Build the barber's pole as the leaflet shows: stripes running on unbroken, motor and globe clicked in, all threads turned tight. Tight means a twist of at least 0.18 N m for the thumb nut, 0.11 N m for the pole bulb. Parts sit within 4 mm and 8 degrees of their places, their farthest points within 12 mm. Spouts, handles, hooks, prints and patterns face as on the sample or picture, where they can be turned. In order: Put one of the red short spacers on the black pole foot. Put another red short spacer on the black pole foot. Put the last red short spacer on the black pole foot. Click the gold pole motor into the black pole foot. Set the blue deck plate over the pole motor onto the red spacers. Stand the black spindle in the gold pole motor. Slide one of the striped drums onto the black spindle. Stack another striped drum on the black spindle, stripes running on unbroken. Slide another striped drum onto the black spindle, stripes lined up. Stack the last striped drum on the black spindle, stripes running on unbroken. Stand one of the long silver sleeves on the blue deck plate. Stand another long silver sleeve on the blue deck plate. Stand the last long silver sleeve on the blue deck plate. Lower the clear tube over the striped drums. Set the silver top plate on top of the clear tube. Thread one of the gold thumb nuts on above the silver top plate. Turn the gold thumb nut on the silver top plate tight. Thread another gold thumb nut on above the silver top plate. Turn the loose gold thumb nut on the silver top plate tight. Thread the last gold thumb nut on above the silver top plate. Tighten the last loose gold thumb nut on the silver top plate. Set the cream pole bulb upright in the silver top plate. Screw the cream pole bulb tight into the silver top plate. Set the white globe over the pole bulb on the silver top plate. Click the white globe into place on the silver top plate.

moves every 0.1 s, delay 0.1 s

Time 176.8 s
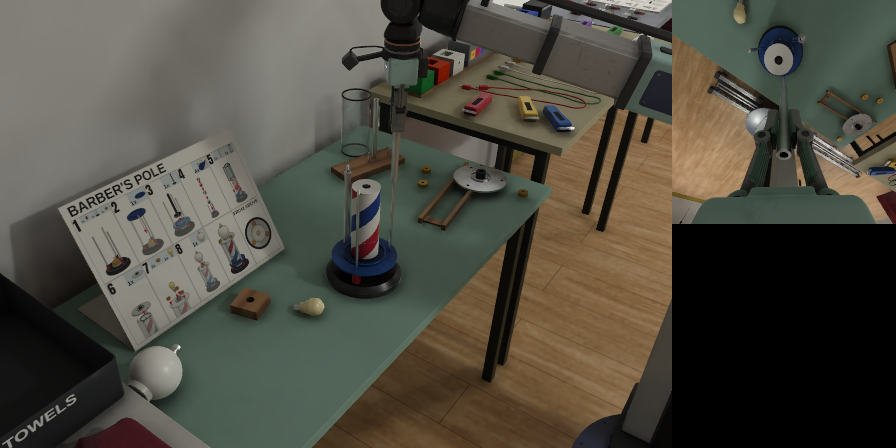C535 R533632531500600501496499600013e556580522

R500546500500500501500
R500552501
R500554501
R500555501
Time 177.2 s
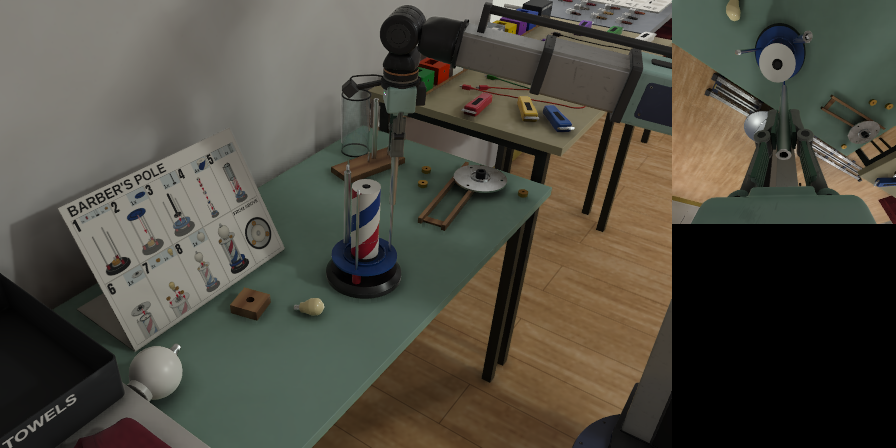C535 R533647531500600501496499600013e556591522

R500555500499500500500
R500554500
R500548500
R500539500
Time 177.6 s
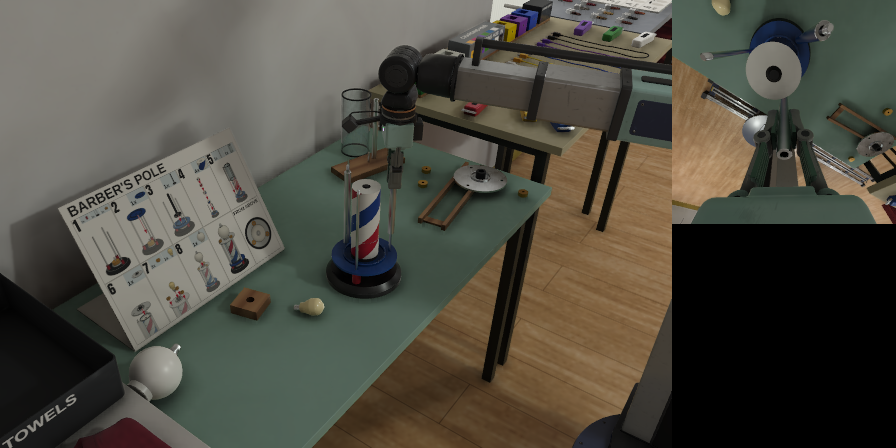C535 R533665531500600500496500600013e557607522

R500527500
R500518500
R500510500
hold
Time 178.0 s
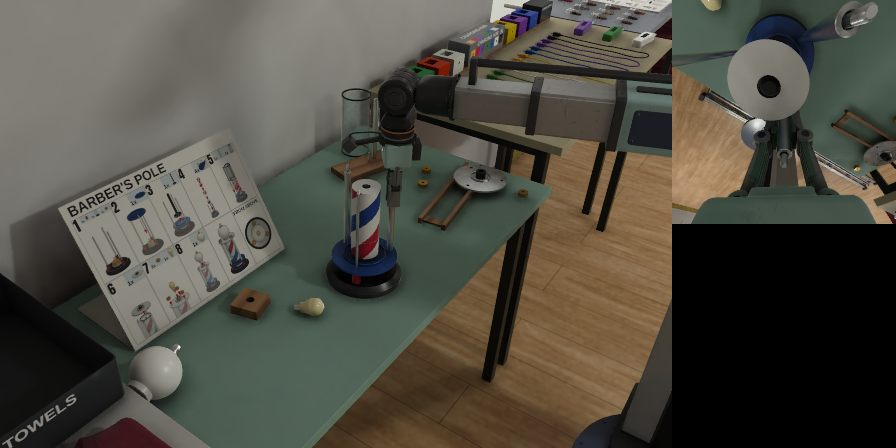C535 R533674531500600500496500600013e557616522

hold
hold
R500500500500500500523
hold
hold
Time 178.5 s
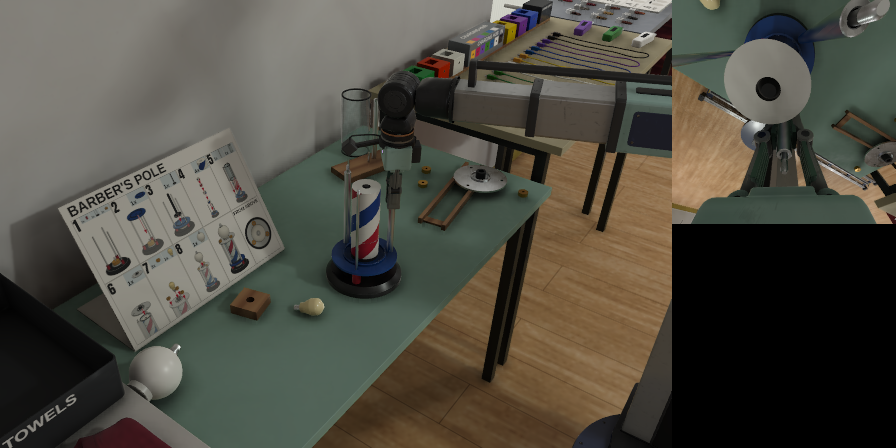C535 R533675531500600500496500600014e557617522

hold
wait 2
R500499500
R500495500
R500488500
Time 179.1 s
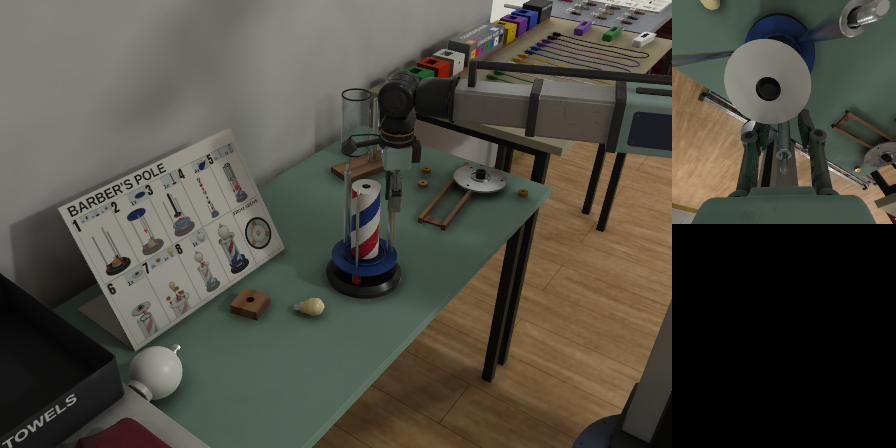C535 R533675531500600500496500600036e557617522

R500476500
R500464500
R500450500
R500440502
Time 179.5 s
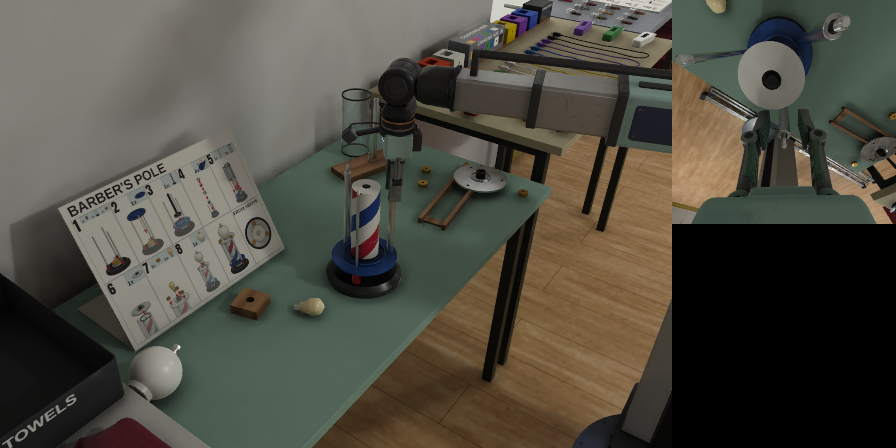C535 R533667531500600500496500600036e557612522

R499442515
R499452532
R498471550500502500500
R498487562500504500500
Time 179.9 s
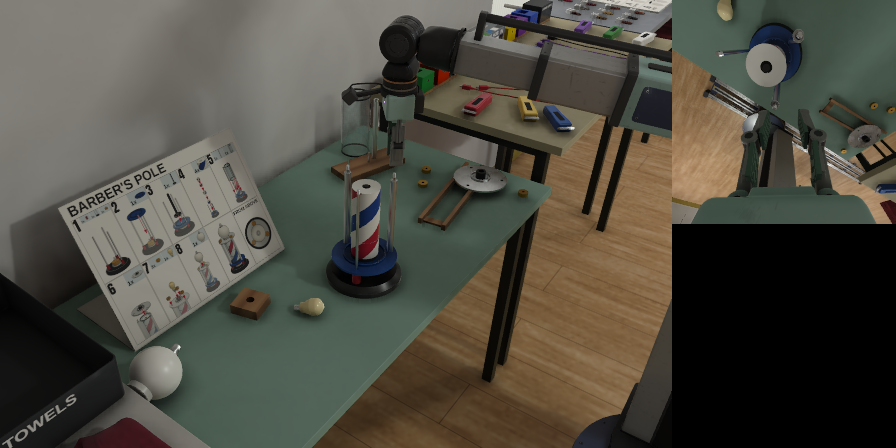C535 R533649537499600500496500600036e557596526

R498499569500506500500
R498505572500506500500
R498508573500507500500
R498509572500507500500
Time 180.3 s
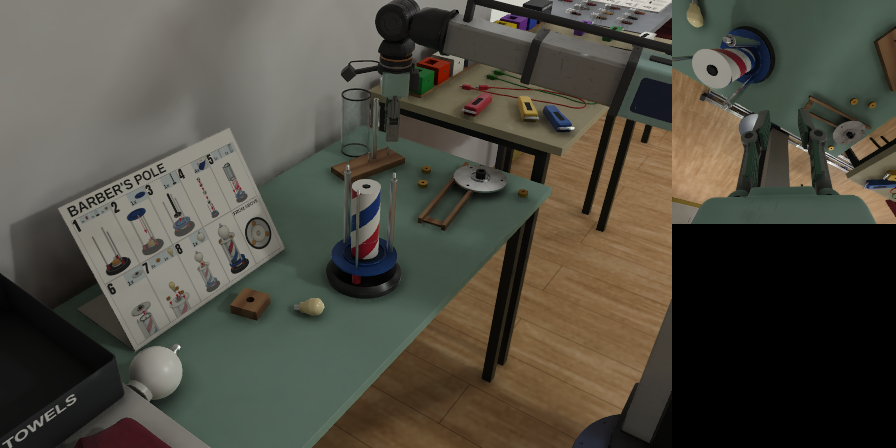C535 R533648558499600500502500600036e555594544

R498509572501507500500
R498509572501506500500
R498509572501506500500
R498509572500506500500
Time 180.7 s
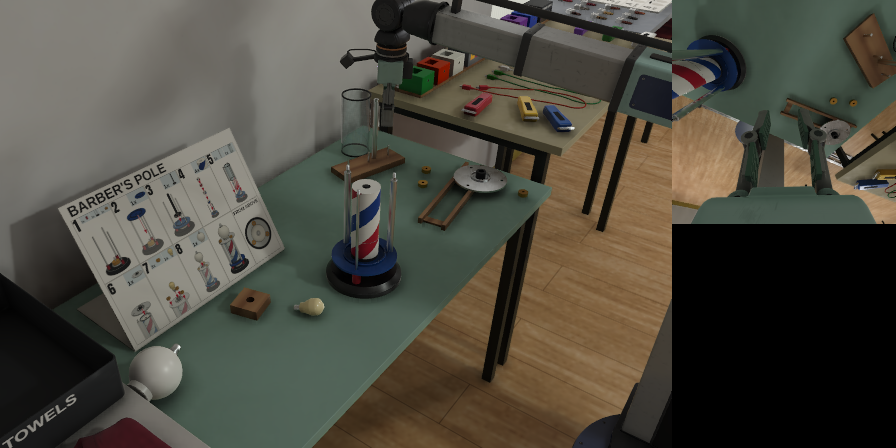C535 R533651582499600500509500600036e554596565

R498509572500507500500
R497509572500507500500
R497509572501507499500
R498509572501507499500
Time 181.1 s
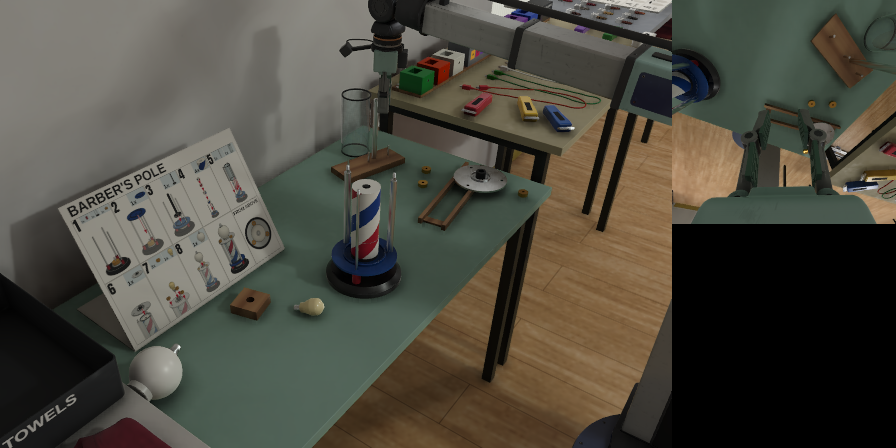C535 R532654605499600499517501599036e552598587

R498509572501507500500
R498509572500506500500
R498509572500506500500
R498511570500506500500
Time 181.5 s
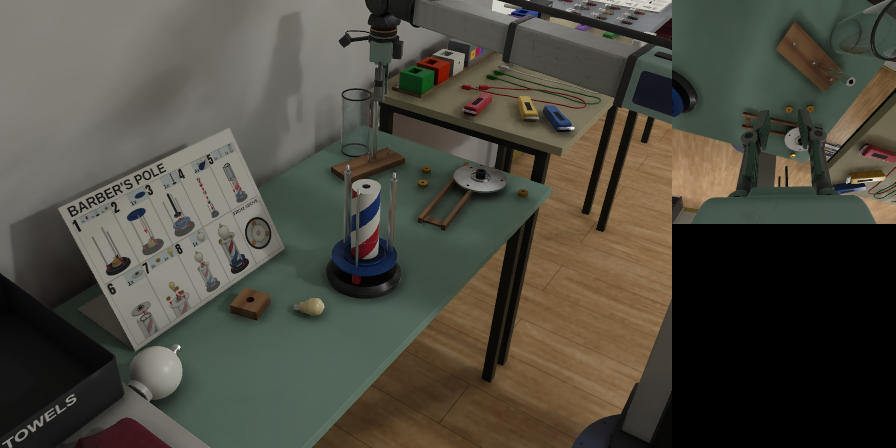C535 R532657629500600500524500597036e550601609

R498514564501505500500
R499516556
R499517540
R499516525500501500500
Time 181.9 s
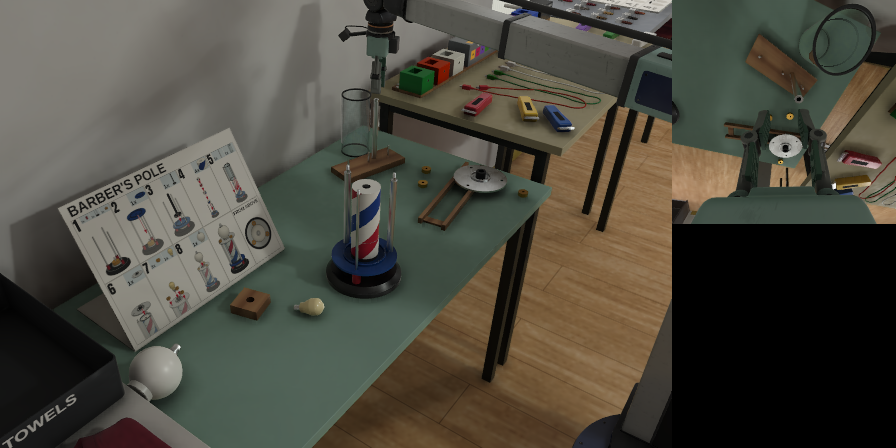C535 R532661649500600500529500596036e549604629

R499511511
hold
R500501501
hold
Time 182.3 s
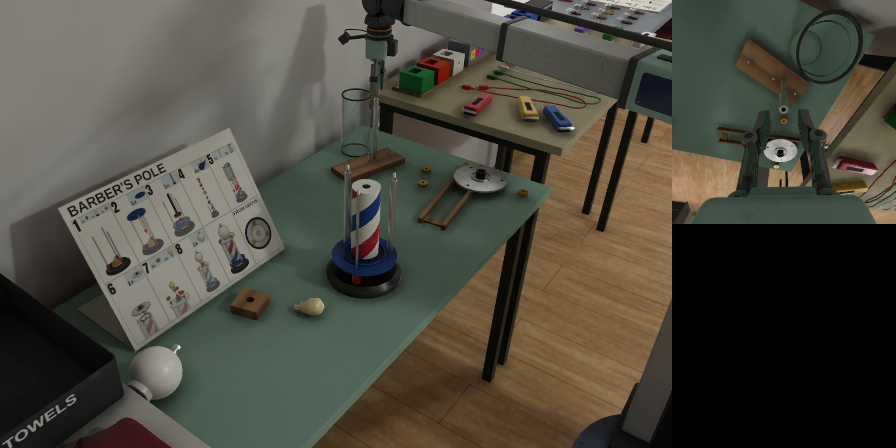C535 R532665654500600500530500595036e548608635

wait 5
R500506500
R500514500
R500529500
R500540500
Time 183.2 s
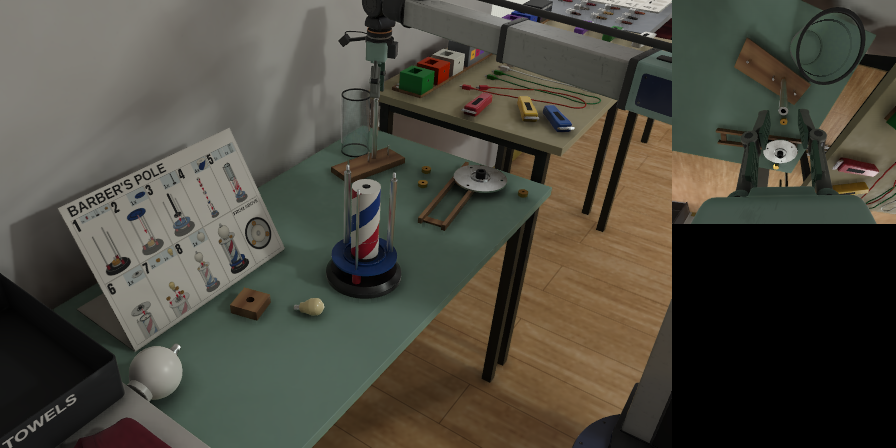C535 R532667654500600500530500595036e548609635

R500544499
R500540500
R500531500
R500522500
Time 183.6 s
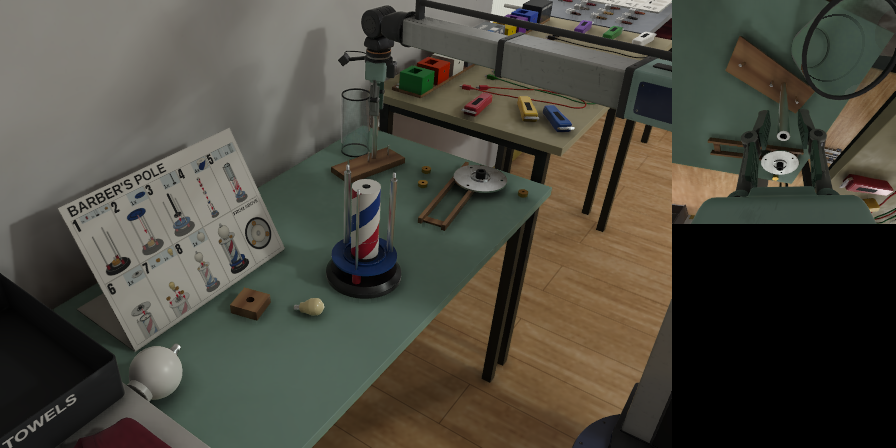C535 R532680654500600500530500595036e548621635

R500513500
hold
hold
hold
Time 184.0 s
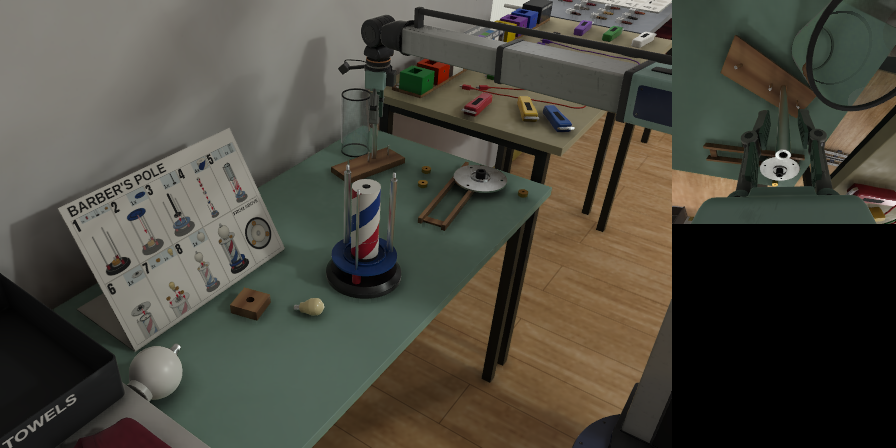C535 R532685654500600500530500595036e548626635

hold
R500500500500500500471
hold
hold
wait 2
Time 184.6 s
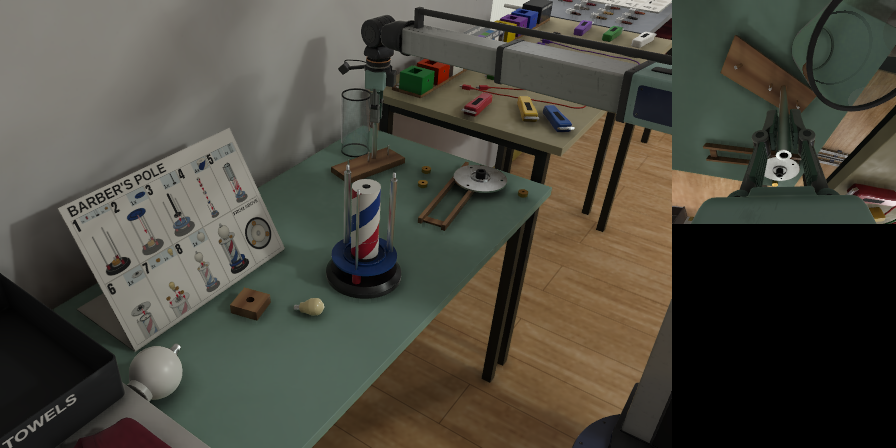C535 R532685654500600500530500595013e548626635

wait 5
R500497500
R500492500
R500480499
R500466498
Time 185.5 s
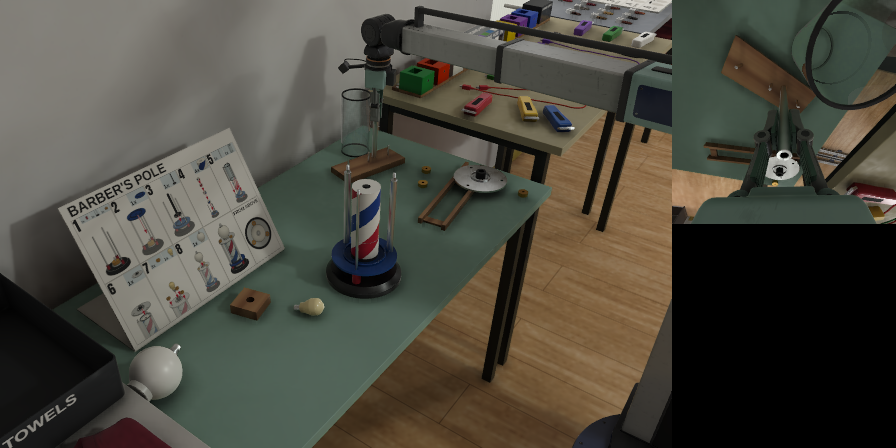C535 R532684654500600500530500595013e548626635

R499454491500498500500
R497447478500495500500
R496448463500491500500
R494454450500487500500
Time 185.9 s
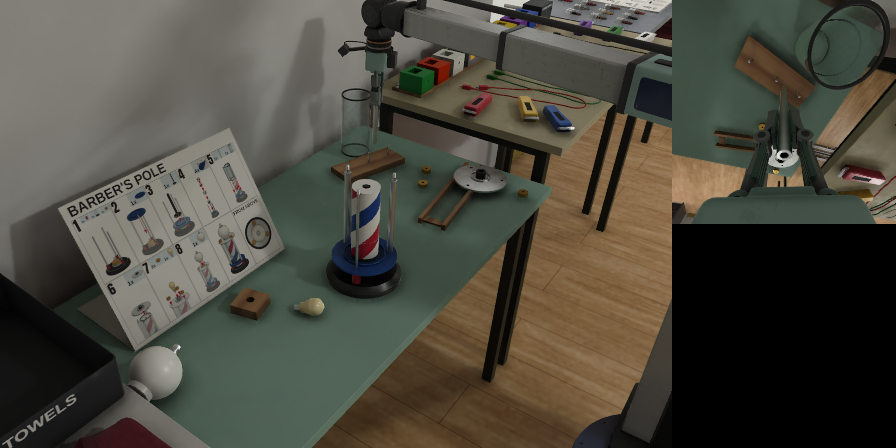C535 R531669650500600500527500596013e548614633

R494462441500484500500
R494469436500482500500
R493474433500482500500
R493476433500482500500
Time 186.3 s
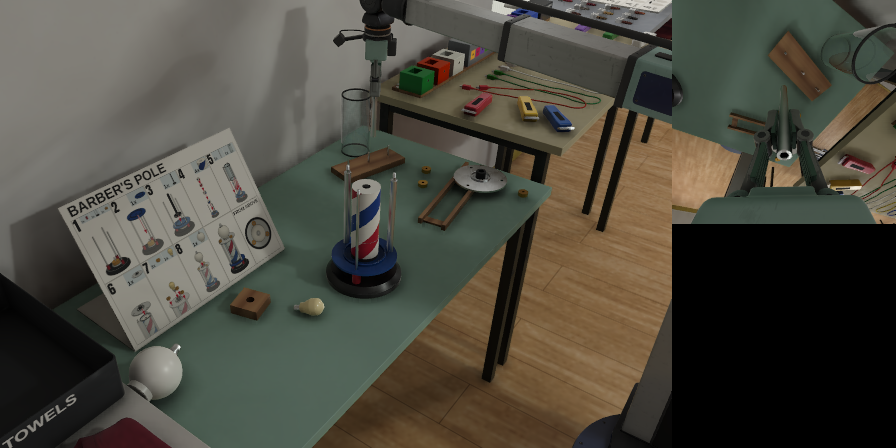C535 R529657631500600500510500600013e547602616

R493476432500482500500
R493476432499481500500
R493476432500481500500
R493476432500481500500
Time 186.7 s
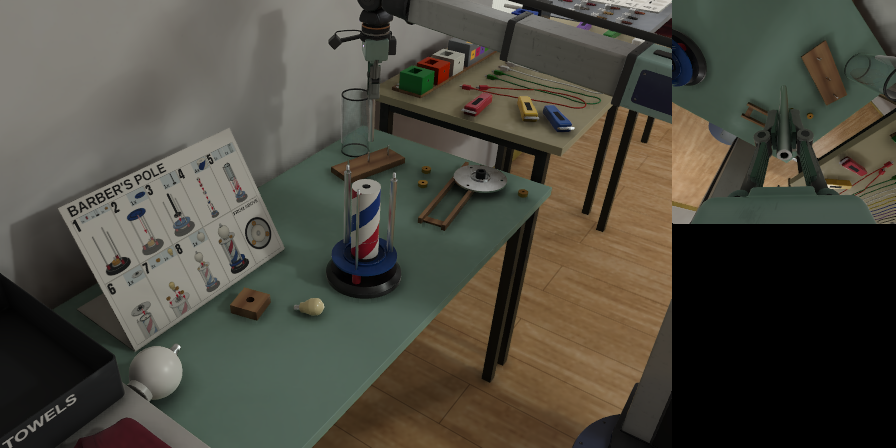C535 R526649609500600500489500599013e546595596

R493477432500481500500
R493477432499482500500
R493477433499482500500
R493477432499482500500
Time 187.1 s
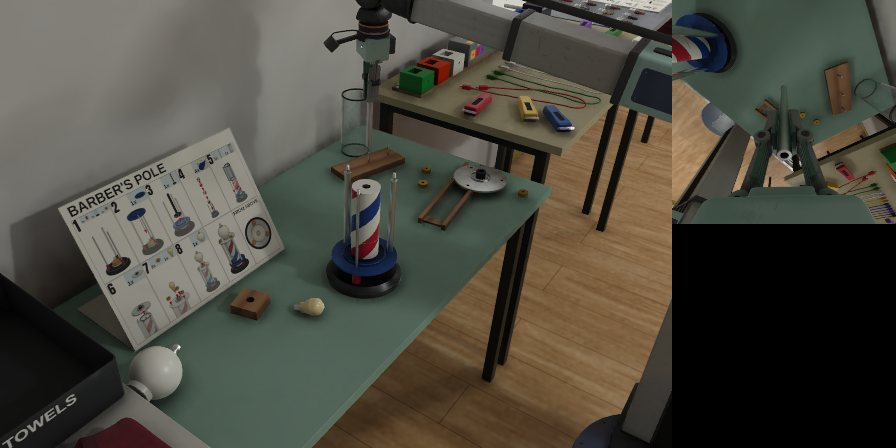C535 R523641587500600500468499595013e544589575

R493477432500481500500
R493476432500481500500
R494476432500481500500
R493477432500481500500
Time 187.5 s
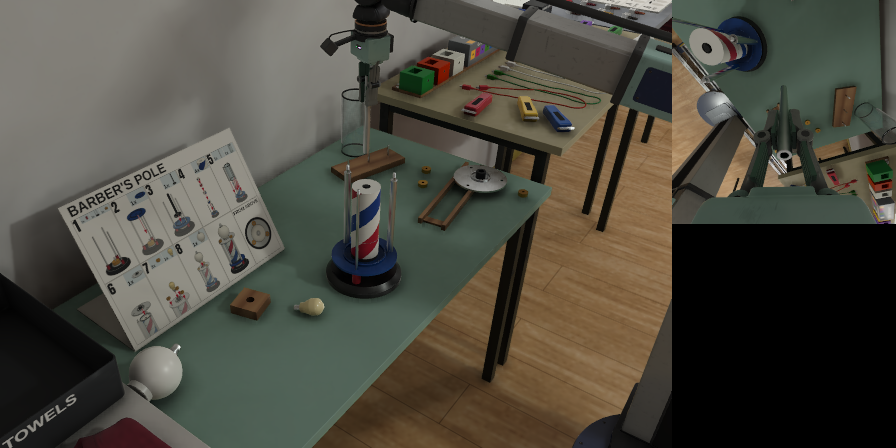C535 R521634565500600501449499586013e543582556

R493476432500482500500
R493477432499482500500
R493477432499482500500
R493478432499482500500
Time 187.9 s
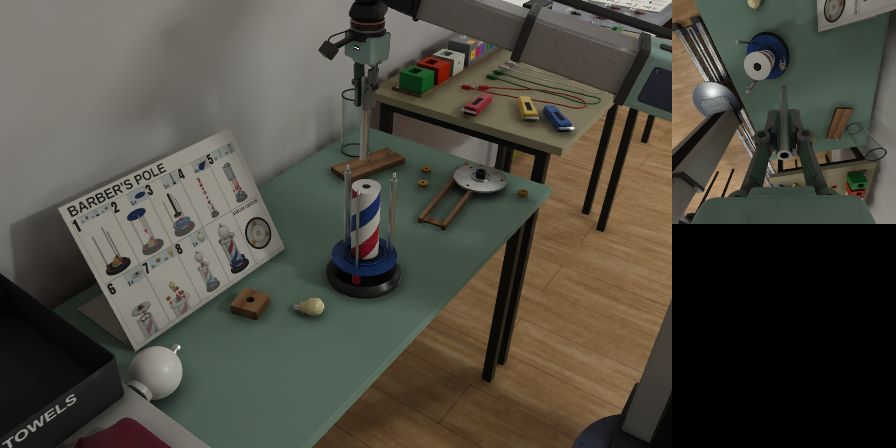C535 R518626543500600501432499574013e541576536

R493481434500485500500
R494486439500490500500
R495493451500494500500
R497502466
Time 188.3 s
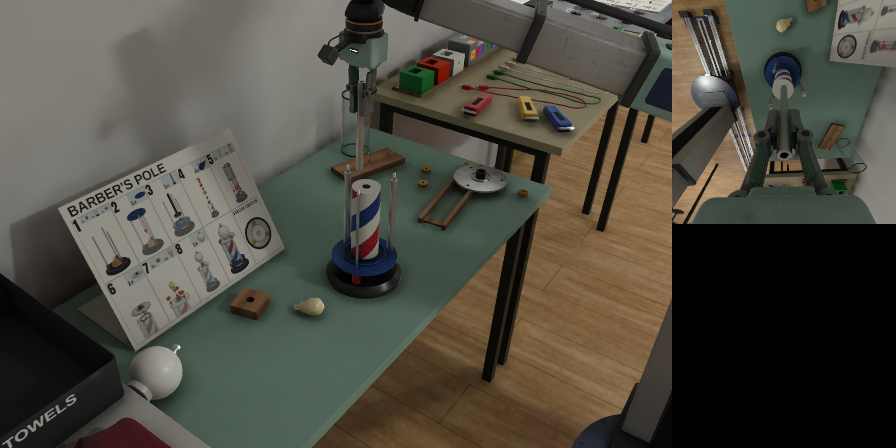C535 R515620522500600501422499562013e539570517

R498506481
hold
hold
R500500499
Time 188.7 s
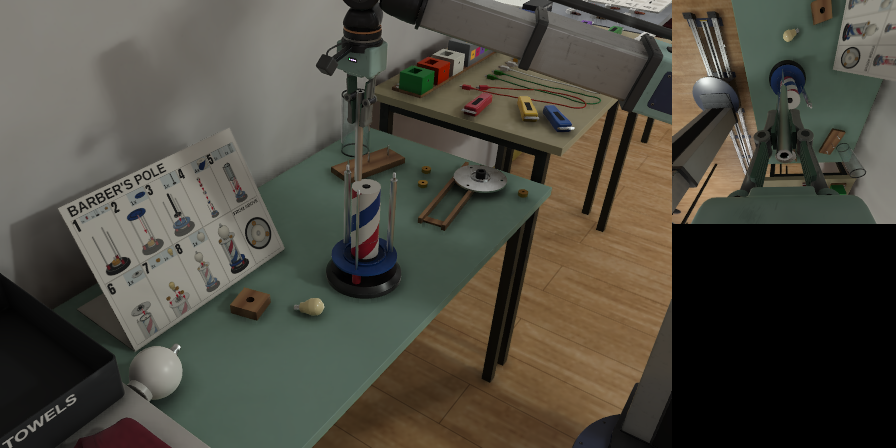C535 R515622516500600500421499561013e538571510

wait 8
R500505500
R501509500
R501513500
R501513500
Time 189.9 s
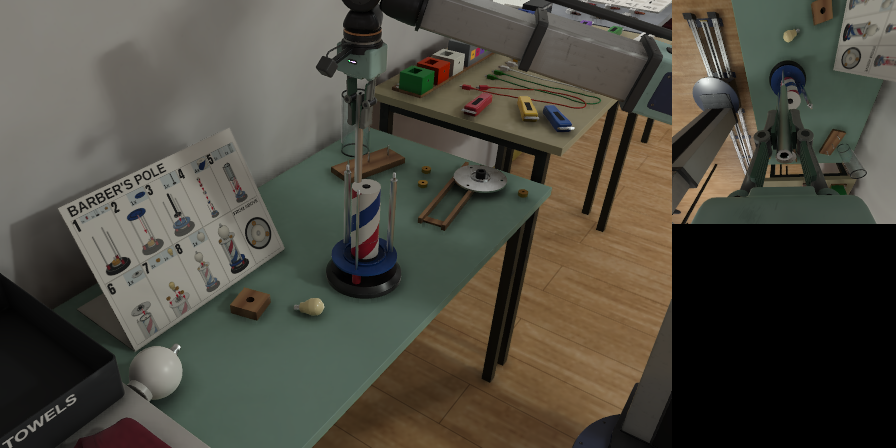C535 R515623515500600500421500561013e538572509

R500511500
R500508500
R500507500
R500507500
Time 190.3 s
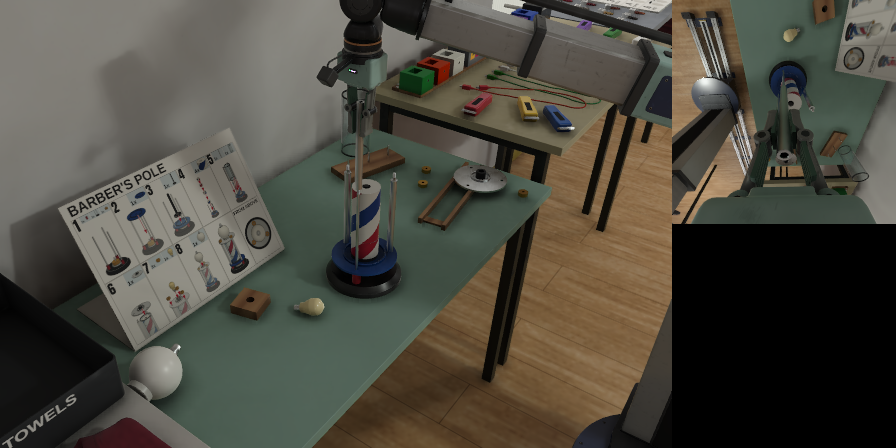C535 R515627515500600500421499561013e539575509

R500507500
R500506500
R500504500
R500503500
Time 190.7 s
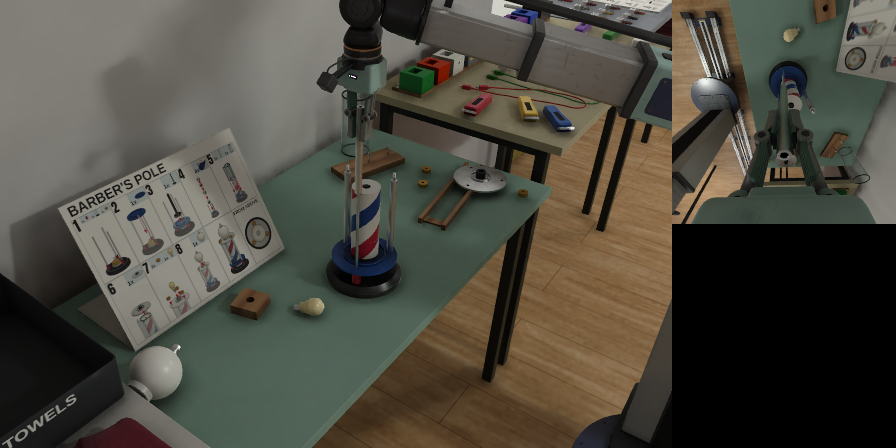C535 R515629515500600500421500561013e539577509

R500503500
R500503500
hold
R500501500
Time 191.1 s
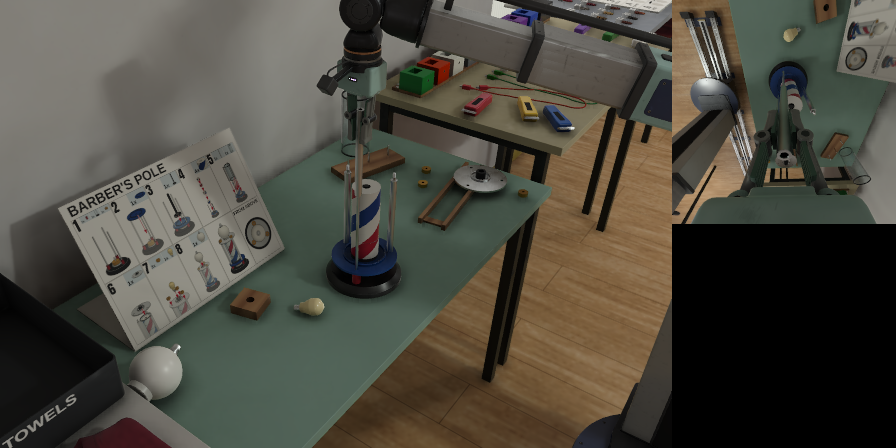C535 R515630515500600500421500561013e539578509

hold
hold
R500505500
R500512500
R500525500
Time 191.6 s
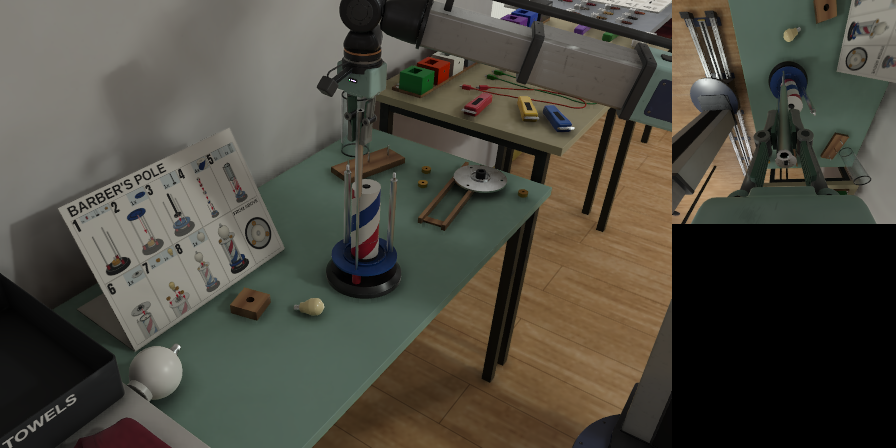C535 R515631515500600500421499561013e539579509

R500536500
R500547500
R500552500
R501555500
